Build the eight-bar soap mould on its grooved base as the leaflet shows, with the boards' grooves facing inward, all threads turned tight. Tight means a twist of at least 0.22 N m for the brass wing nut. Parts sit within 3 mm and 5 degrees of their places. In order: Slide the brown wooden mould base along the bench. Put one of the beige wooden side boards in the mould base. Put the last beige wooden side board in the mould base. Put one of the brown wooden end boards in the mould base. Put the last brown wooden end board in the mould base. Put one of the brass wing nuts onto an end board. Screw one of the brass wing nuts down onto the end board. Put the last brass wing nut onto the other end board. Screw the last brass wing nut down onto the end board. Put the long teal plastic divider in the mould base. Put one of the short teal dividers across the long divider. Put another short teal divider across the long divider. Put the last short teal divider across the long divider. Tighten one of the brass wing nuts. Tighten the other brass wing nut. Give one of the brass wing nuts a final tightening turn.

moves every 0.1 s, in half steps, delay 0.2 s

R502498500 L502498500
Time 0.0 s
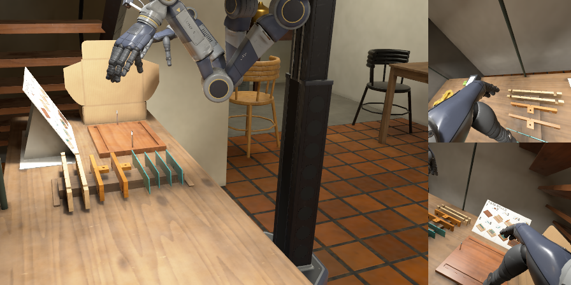C520 R444564664488592462412472461096t515488623i521606624m504606625r487607622l472604602e518585684 L440554540488599510552498585096t515512623i521394624m504394625r487393622l472396602e504567567

hold
Ri501500500r500489501l500498501
Ri502500500m501500500r500458494l502476507
Rm502500500r502437467l506446496 L504500498
Rm502500500r503451448l507440468
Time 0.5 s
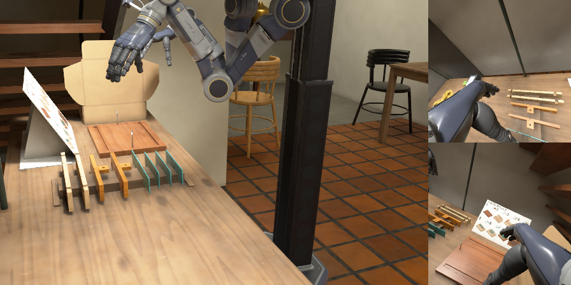C520 R444564664488592462412472461096t515488623i522605624m504606625r487598623l472602604e518585684 L440554541488599510552498585096t515512623i521394624m504394625r487393622l472396602e504567567

Ri501500500r502479458l505464455
Rl501490466
Rl500501485
Rr500500498
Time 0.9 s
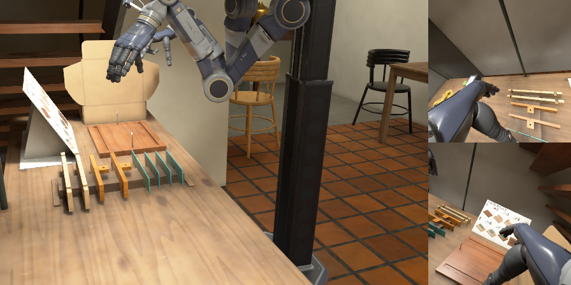C520 R444564664488592462412472461096t515488623i523605624m506606625r490539572l479538569e518585684 L440554540488599510552498585096t515512623i521394624m504394625r487393622l472396602e504567567

R502506498r500500498l500501497 L502504500
R502520498r500500498e502518498 L502518500e500518500
R504532500r500500498e498536502 L502534500e498534500
R502538500e496544504 L502540498e498542500
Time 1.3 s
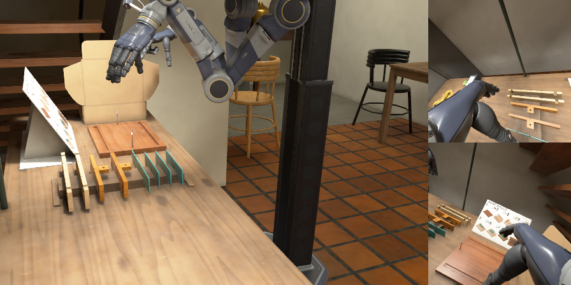C520 R444565664488592462412472461096t515488623i524605624m506606625r490539569l478539560e518585684 L440555540488599509552498585096t515512623i521394624m504394625r487393622l472396602e504567567

R502534500r500501499l501500500e495538505 L502532498e496536500
R502520498r500501499e498524504 L502520500e498522500
hold
hold
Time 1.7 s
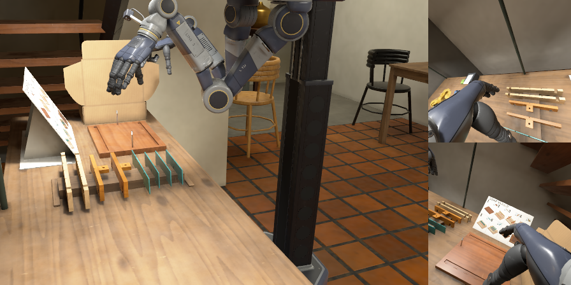C520 R444573664488592462412472461096t515488623i524605624m506606625r490540567l479539559e518593684 L440563540488599510552498585096t515512623i521394624m504394625r487393622l472396602e504575567

hold
R502500500
hold
B501503503
B503512512
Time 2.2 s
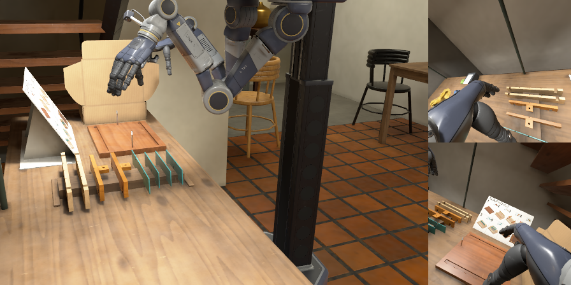C520 R444573664488592462412472461096t515488623i524605624m506606625r490540567l479539559e518594684 L440563541488599510552498585096t515512623i521394624m504394625r487393622l472396602e504576567

B505526524
B507539537
B508549547
B509556553
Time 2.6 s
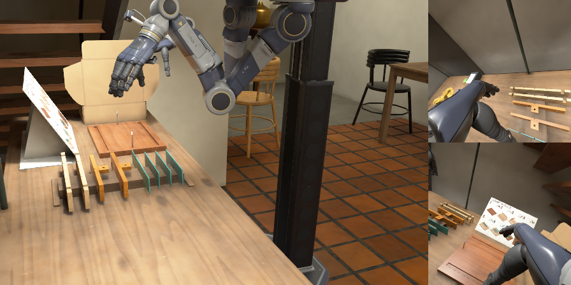C520 R442574656489591461413472459096t515488623i524605624m506606625r490540567l479539559e516594677 L443563533488599508549499587096t515512623i521394624m504394625r487393622l472396602e507576560

B510559557
B510560558
B509557555
L503496503 B508551549
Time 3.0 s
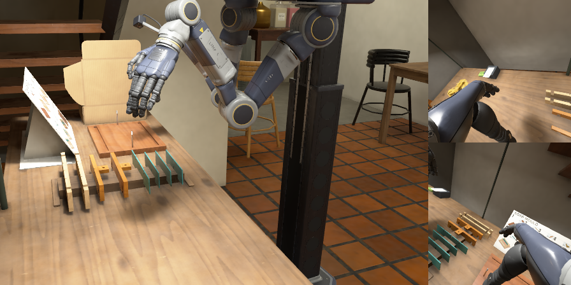C520 R443573612495592461421472445096t515488623i524605624m506606625r490540567l479539559e512594646 L463564489486599507535498594096t515512623i521394624m504394625r487393622l472396602e521576529

B507542541
B506531530
B503518517
hold
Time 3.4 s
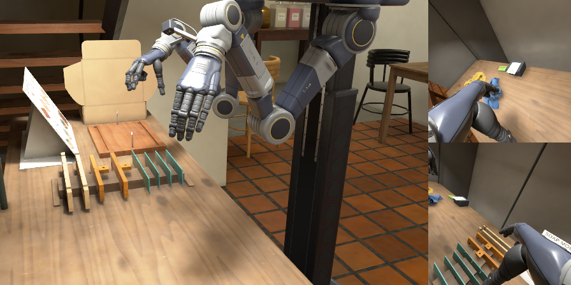C520 R450573571501592461430472434096t515488623i524605624m506606625r490540567l479539559e513594616 L489564454485599505520498598096t515512623i521394624m504394625r487393622l472396602e539576502

hold
hold
hold
hold
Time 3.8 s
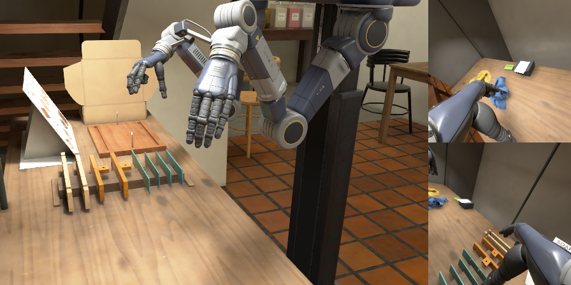C520 R452573565502592460432472432096t515488623i524605624m506606625r490540567l479539559e514594610 L494563448485599504518498598096t515512623i521394624m504394625r487393622l472396602e543576497

hold
hold
hold
hold
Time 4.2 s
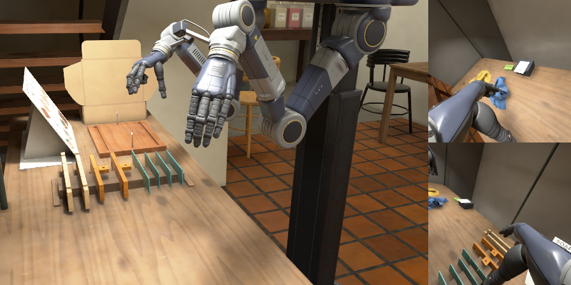C520 R452573564503592460432472432096t515488623i524605624m506606625r490540567l479539559e514594610 L494564448485599504517498598096t515512623i521394624m504394625r487393622l472396602e543576497

hold
R494500506501510503500t500506501i500490501m500493500
R486502513502524505500t500512501i500485501m500488500
R477506522500536509500t500512501i500487500m500488500
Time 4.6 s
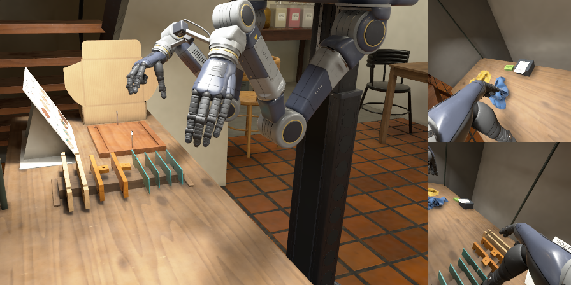C520 R452573565503592460432472432096t515488623i524605624m506606625r490540567l479539559e514594610 L494563448485599504518498598096t515512623i521394624m504394625r487393622l472396602e543576496

R471508528499544511500t500513500i500489500m500488500
R467512532501550512500t500512500i500488500m500488500
R464514533501556512500t500513500i500488500m500488500
R465516536499558511500t500512500i500488500m500488500
